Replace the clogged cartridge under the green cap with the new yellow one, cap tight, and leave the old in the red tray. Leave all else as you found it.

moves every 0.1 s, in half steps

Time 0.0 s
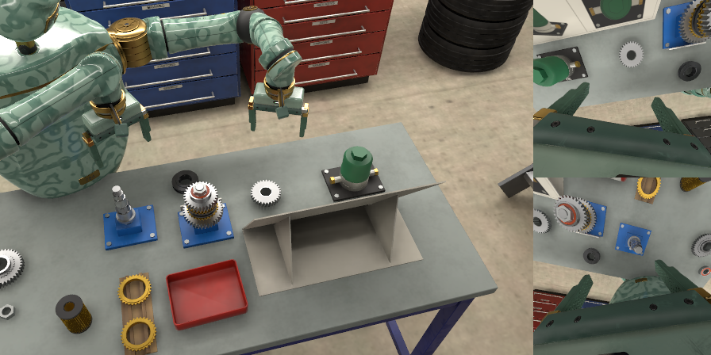C551 R424713436500600500424501435110e370663387 L511727467501600500401501516110e493696533

hold
B500502500
B501506500
L501500503 B502513500
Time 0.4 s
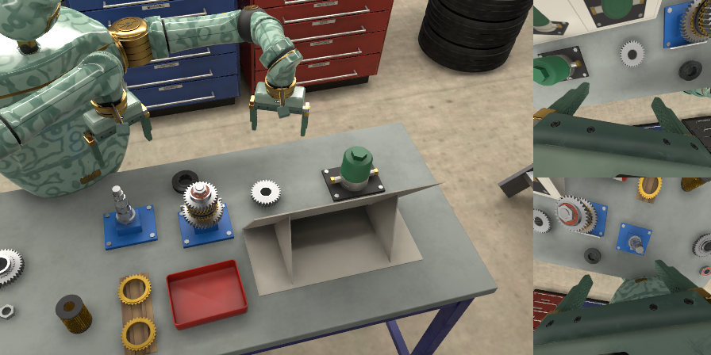C551 R426713436501600500424501435110e371663388 L512726468501600500401501516110e494696533

R502500501 B503519501
B504525501
B505531501
B505536501
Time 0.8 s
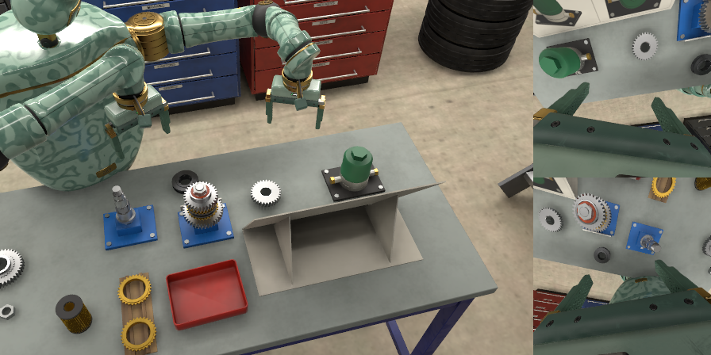C551 R436713443500600501424501435110e381663394 L523727475501600500401501515110e503696539

B506542501
B507546501
L502500501 B507550501
B508553501
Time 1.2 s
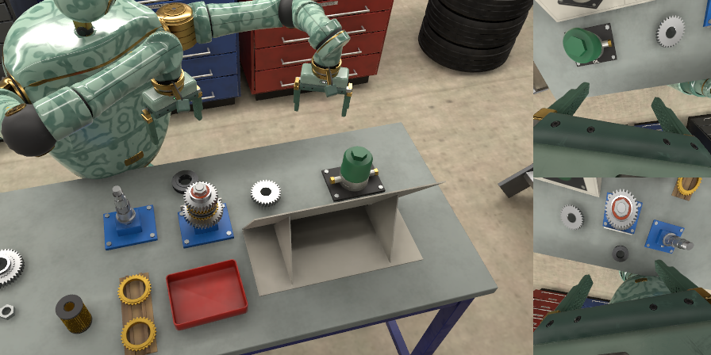C551 R454713455500600500424501435110e398663404 L541727486501600500401501515110e520696551

B508556501
B508558502
B509559502
B509560502
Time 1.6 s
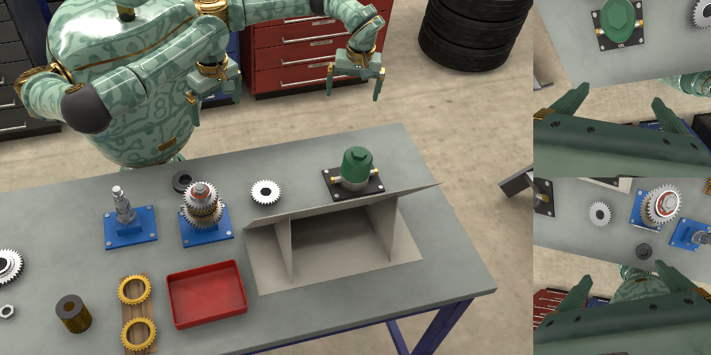C551 R477713469500600500425501434110e420663418 L563727501501600500401501514110e542696565

B509560502
B509559501
B508557501
B508555502
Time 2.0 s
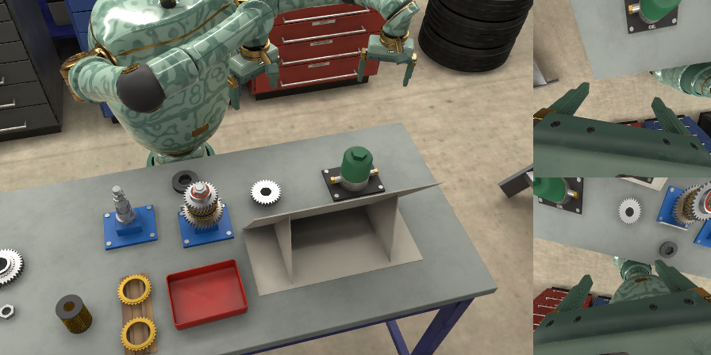C551 R499713483500600500425500434110e443663433 L585727516501600500401501514110e564696580

B508552502
B507549501
B506544501
B506539501
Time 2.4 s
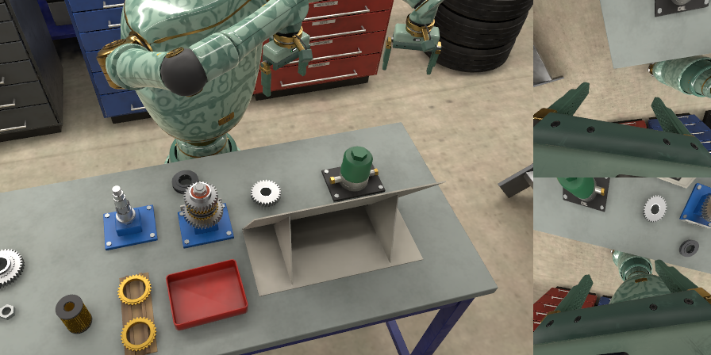C551 R517713495500600500425500434110e462663444 L603727528500600500401500514110e582696592

B505535501
B504529501
B504523501
B503517500
